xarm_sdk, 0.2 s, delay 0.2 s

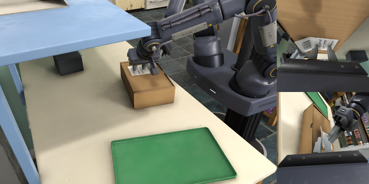R 430 -46 101, 66 66 -36, 53 -7 85, 8. L 508 -29 91, -6 -59 -81, 99 -12 2, 28. Base. Camera 830 718 542, -32 -75 -58, -92 40 -1
right.set_servo_cartesian([429.6, -46.5, 101.3, 112.9, -23.3, 125.3])
right.set_gripper_position(65)
left.set_servo_cartesian([508.4, -28.5, 90.7, 178.7, 36.3, 82.1])
left.set_gripper_position(218)
base.move(0.0, 0.0, 0.0)

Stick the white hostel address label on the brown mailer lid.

right.set_servo_cartesian([391.6, -70.3, 118.1, 112.2, -23.5, 128.0])
right.set_gripper_position(235)
left.set_servo_cartesian([487.5, -24.0, 94.0, 178.4, 36.0, 82.0])
left.set_gripper_position(215)
base.move(0.1, 0.0, 0.0)
